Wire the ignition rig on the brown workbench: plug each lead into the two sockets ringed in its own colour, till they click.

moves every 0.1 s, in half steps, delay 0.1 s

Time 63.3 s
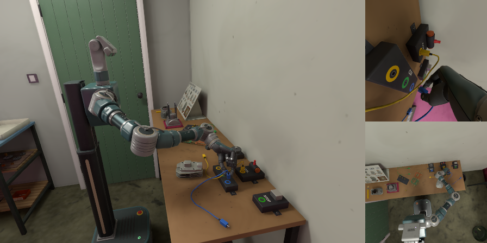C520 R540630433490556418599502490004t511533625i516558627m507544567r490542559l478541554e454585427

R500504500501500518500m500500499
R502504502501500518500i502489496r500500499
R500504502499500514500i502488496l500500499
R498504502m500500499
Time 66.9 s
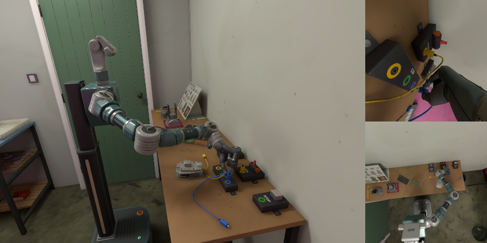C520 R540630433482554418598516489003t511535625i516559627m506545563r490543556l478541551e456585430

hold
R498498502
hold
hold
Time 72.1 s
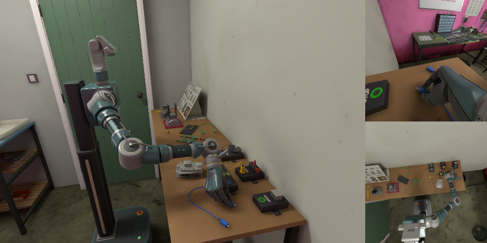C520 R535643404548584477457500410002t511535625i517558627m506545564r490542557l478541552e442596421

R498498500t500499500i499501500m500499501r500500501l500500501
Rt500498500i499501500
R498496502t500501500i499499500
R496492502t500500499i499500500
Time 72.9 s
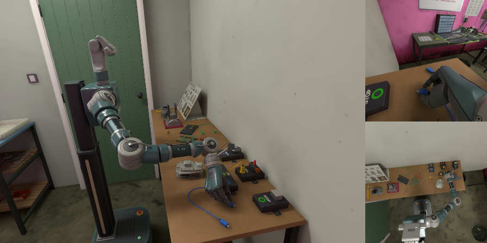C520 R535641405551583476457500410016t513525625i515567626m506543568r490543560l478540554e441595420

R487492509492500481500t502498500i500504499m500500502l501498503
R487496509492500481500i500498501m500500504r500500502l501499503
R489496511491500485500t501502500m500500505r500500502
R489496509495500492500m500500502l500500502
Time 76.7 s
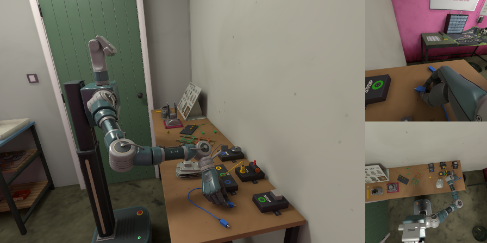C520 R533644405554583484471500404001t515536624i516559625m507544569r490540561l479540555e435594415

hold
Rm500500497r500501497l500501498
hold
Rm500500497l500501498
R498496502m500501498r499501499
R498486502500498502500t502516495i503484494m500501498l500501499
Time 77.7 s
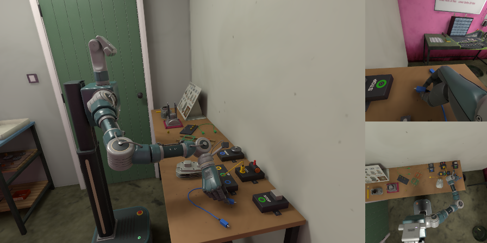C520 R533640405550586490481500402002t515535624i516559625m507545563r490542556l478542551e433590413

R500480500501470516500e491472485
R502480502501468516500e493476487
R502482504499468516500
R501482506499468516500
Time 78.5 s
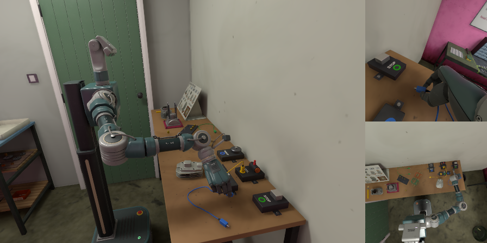C520 R534633407527596506529498404002t515535624i516559625m507545563r490543556l478542551e431582409

R503486514493468515500
R503488516493468515500
R503490516491468515500
R503490516489468513500
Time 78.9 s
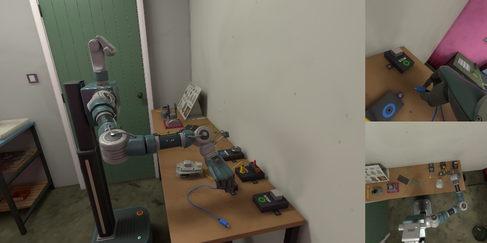C520 R535631410513599505552497415002t515535624i516559625m507545563r490543556l478542551e433581409

R503490518489468513500
R501488518489468513500
R503488516489470511500
R503490516487470509500
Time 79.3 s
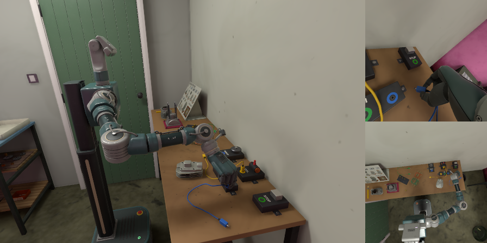C520 R535629413503600498571497430002t515535624i516559625m507545563r490543556l478542551e434581410

R501492518485468511500
R500490520485468511500
R500490520485468509500
R500492520485468507500
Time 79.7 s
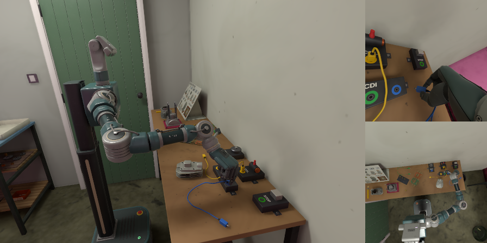C520 R536627417497599487586496449002t515535624i516559625m507545563r490543556l478542551e435580410

R501492518484468505500
R501492518484468505500
R499492518484468505500e500490498
R500490520484468503500
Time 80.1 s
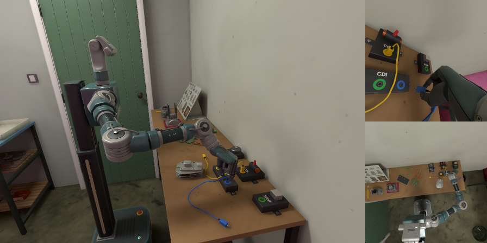C520 R536626420498596474596495473002t516535624i516559625m507545563r490543556l478542551e435579410

R498492520484470503500
R498494520482470503500
R498494520482468501500
R498494520484468499500
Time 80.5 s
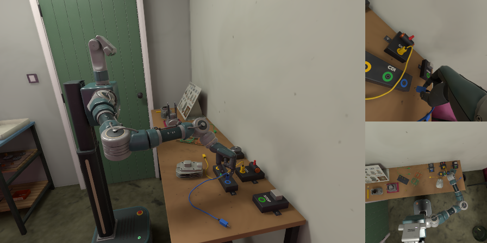C520 R537624424504592461600494497002t516535624i516559625m507545563r490543556l478542551e434578409

R496494520482468499500
R496496520482468497500
R499496518484468495500
R499498518484468495500
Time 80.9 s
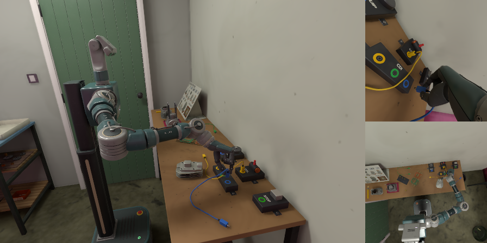C520 R538623427517586452597493522002t516535624i516559625m507545563r490543556l478542551e431577407

R498500520482468495500
R496502520485468493500
R497504518485468491500
R497508512485468491500
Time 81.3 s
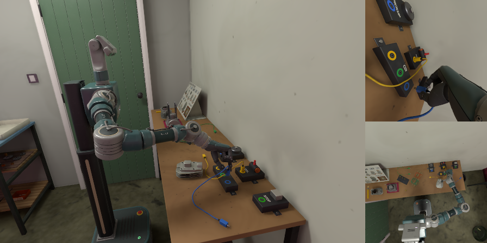C520 R538624431534578448589492546002t516535624i516559625m507545563r490543556l478542551e428575406

R495514510487470491500
R494514505489474491500
R494512501491478491500
R496510502495484494500
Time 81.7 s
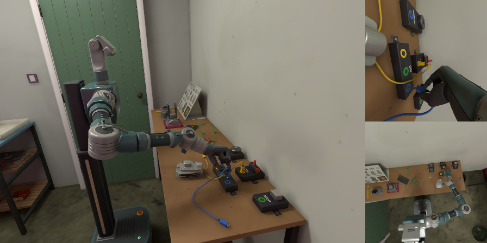C520 R538627432549571449577492563002t516535624i516559625m507545563r490543556l478542551e424573404

R496510502496490496500
R498508502498494498500
R498506502t501514495i503485494
hold
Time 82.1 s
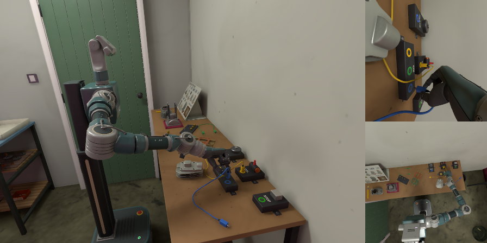C520 R538629432553569451573491567002t516535624i516559625m507545563r490543556l478542551e424573404

R498500502
hold
hold
R498502502496500498500
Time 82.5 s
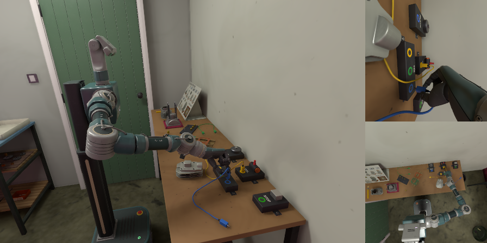C520 R538629432553569451573491567002t516535624i517559625m507545563r490543556l478542551e424574404

R498506502
R498510502
R498510502
R498512500
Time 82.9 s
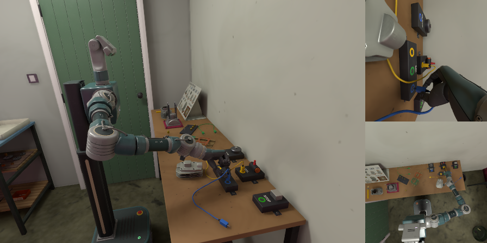C520 R538631432554568450573492567002t516535624i517559625m507545563r490543556l478542551e424575404

R496514500
R496512500
R496512500
hold
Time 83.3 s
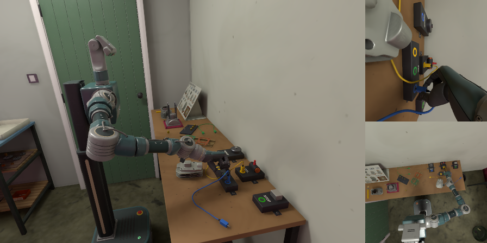C520 R538633432554567450573491568002t515536624i516559625m507545563r490543556l478542551e424576404

R496508500
Rt504514495
hold
hold
R496512500493500507500t504520492i503478490
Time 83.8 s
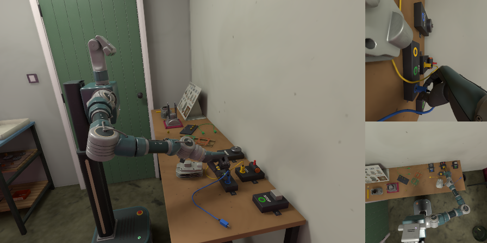C520 R538633431554567450573491568001t515536624i516559625m507545563r490543556l478542551e424576404

R496518500489500513500t504524490i504475488
R494524498487502515500i501474488
R493524493489502515500t502525490i498476489
R493520493491500511500
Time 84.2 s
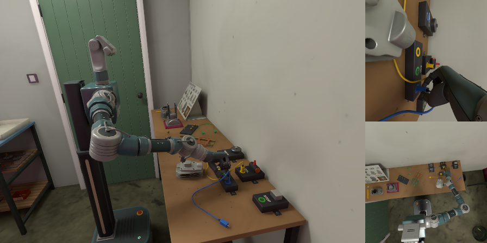C520 R538635432550567445574501568001t514536624i517558625m507545563r490543556l478542551e427577406

hold
R495518492498502506500
hold
hold
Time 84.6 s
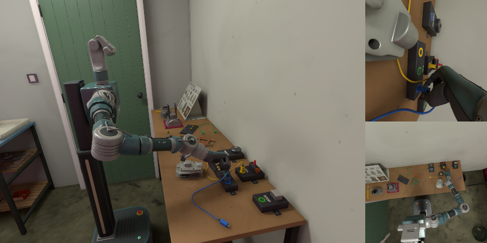C520 R538635432548567444573505568001t513536624i516559625m507545563r490543556l478542551e427577406

R493522489498502504500t506528487i506472487
R491524489t506530486i506471486
R491526487i506470486
Ri506470485
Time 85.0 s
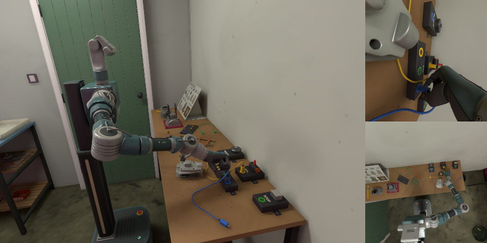C520 R538635432549567444573504568000t512537623i516559625m507545563r490543556l478542551e427577406

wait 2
R495514494
R496504498
R498496500
R496490502
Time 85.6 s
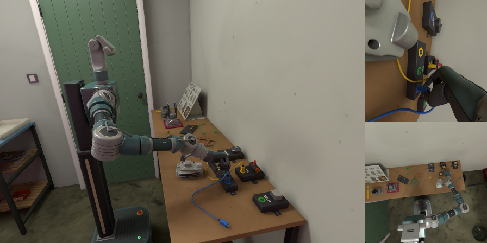C520 R538635432547568444573505568000t513536624i516559625m507545563r490543556l478542551e427577406

hold
hold
hold
R496496502t503527488i505473487m500500501r500500501
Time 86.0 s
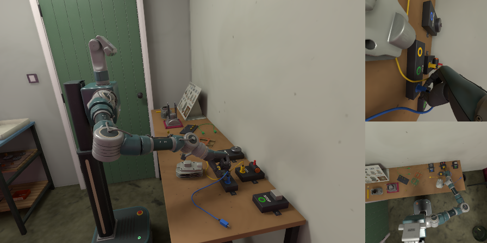C520 R538634432546568443573506568001t515536624i516559625m507545563r490543556l478542551e427577406

R498500500t501513495i502486495m500499505r500499504l500499501
Rt500496500i500503500m500499510r500498508l500499504
Rt500489500i499509500m500500506r500499506l501498505
Rt499489500i499510500m500500503
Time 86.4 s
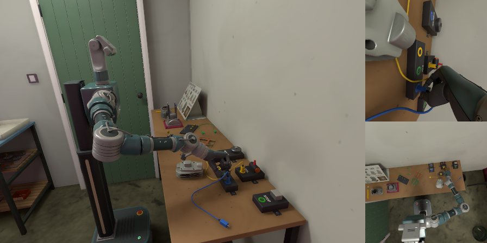C520 R538634432546568443574507567004t515534624i516561625m507543570r490541562l478541554e428577406

R496498504t499495501i499504501m499500502r500500502l500500502
R493490507t500496500i500504500m499499503r500500502l500500502
R491482511i500502500m500500502
R484470519500500502500m500500502r500499501l500500502
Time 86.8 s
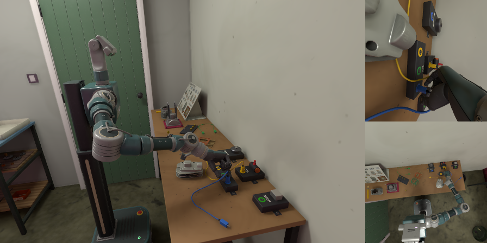C520 R538633432546568443574507567016t515525624i515569625m506543573r490541565l478540557e427576406

R480456528500502504500t500499500r500499501
R483438539499506514500
R486430551500510524500e539496517
R490440573502512530500l501499501e563506533
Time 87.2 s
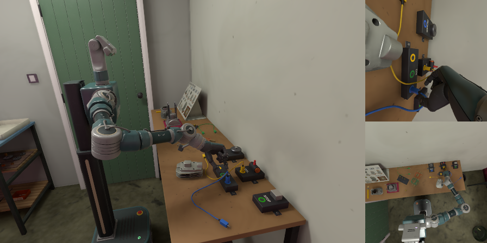C520 R534622439540571441575512565019t515523624i515570625m506543574r490540566l478540559e431574407

R492458592502512530500
R494474602502514528500
R493482604502516524500
R491488604502516522500
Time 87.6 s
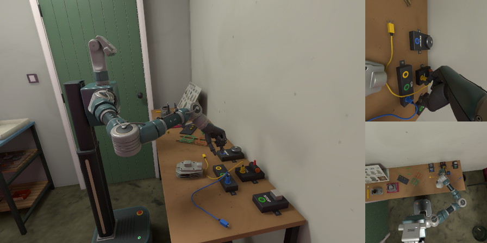C520 R532615459518578440576528558019t515523624i515570625m506543574r490540566l479539560e448579419

R491492604502514520500
R491494604504514518500
R491496604505514514500
R491496604505514512500e552500581
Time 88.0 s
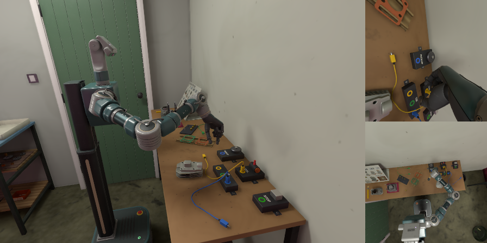C520 R530613481499581441578538551019t515523624i515570625m506543574r490540566l479539560e463581437

R491496604505514510500
R492496602505514508500
R492498602505514506500
R489498603504512502500
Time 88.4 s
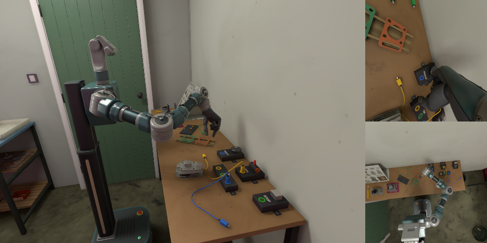C520 R528613504487583445580542544019t515523624i515570625m506543574r490540566l479539560e472582455

R489498603504512500500
R489500603506512499500
R489500603506510497500
R488500601504510494500e510494579
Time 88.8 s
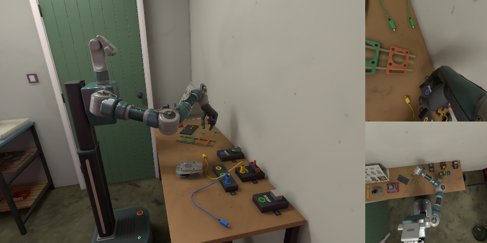C520 R526613527482585450583541538019t515523624i515570625m506543574r490540566l479539560e476582474

R488502601505510492500e508488579
R487504603505508488500e506478577
R487504603503508486500e500478578
R487506603503508484500e493488586
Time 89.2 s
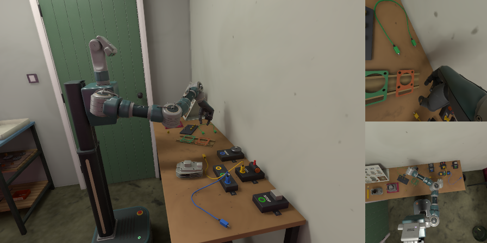C520 R524613549484587454588534533019t515523624i515570625m506543574r490540566l479539560e477578491

R487512603503508484500e485498589
R486516601501508482500e483486589
R486524599500508478500e479472587
R487542585500508476500e473492580
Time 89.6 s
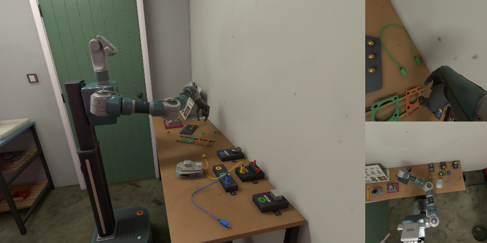C520 R522617572492589456594522528019t515523624i515570625m506543574r490540566l479539560e474575510

R490562567500508474500e468518570
R495570540498506476500e470536546
R499564516498506480500e478536528
R502550500499504486500
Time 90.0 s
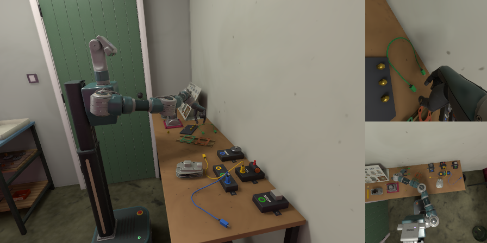C520 R522630584505589454597505522019t515523624i515570625m506543574r490540566l479539560e468580521

R505534492501502490500
R503520490
R500510494
R498502498
